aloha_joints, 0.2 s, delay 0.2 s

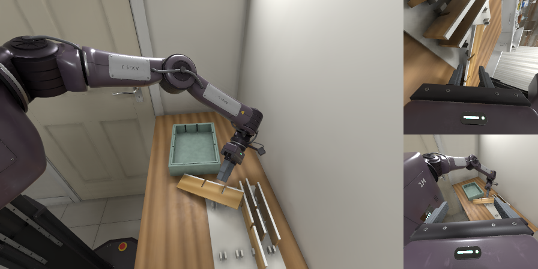R joints 51 68 -13 135 -55 46 -90, 317 -62 516, -10 92 -38, 99 11 0, 110. L joints 75 47 -135 38 -56 88 -112, 439 411 78, -15 -81 -57, -20 -54 82, 38. Torso joints 837. Base. Camera 547 5 635, -32 69 -64, 92 40 -2
[1.317, 0.827, -2.359, 0.658, -0.984, 1.532, -1.947, 0.35, 0.883, 1.183, -0.222, 2.364, -0.964, 0.807, -1.573, 1.00, 0.837, 0.000, 0.000, 0.000]

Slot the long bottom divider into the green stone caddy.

[1.307, 0.825, -2.336, 0.662, -0.988, 1.516, -1.944, 0.35, 0.883, 1.183, -0.223, 2.364, -0.965, 0.807, -1.573, 1.00, 0.837, 0.000, 0.000, 0.000]
